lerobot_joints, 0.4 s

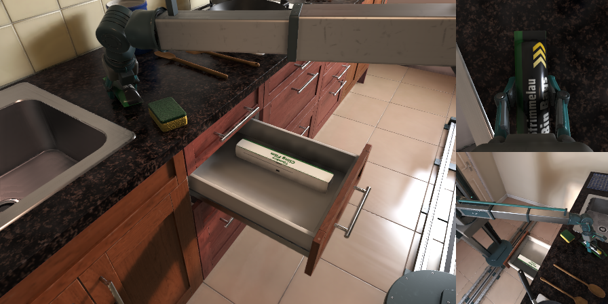R joints -20 87 242 230 -23 -64 48, 1040 266 308, 49 -20 -85, -38 -92 0, 49. Torso joints 678. Base. Camera 368 713 714, 45 -62 -65, -82 -57 -3
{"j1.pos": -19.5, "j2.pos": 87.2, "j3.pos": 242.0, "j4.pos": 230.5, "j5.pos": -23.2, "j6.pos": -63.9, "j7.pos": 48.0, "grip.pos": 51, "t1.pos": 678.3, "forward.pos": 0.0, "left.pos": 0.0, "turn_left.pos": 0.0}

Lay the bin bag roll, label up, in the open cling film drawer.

{"j1.pos": -19.6, "j2.pos": 91.0, "j3.pos": 233.2, "j4.pos": 221.9, "j5.pos": -22.5, "j6.pos": -67.4, "j7.pos": 46.5, "grip.pos": 41, "t1.pos": 678.4, "forward.pos": 0.0, "left.pos": 0.0, "turn_left.pos": 0.0}
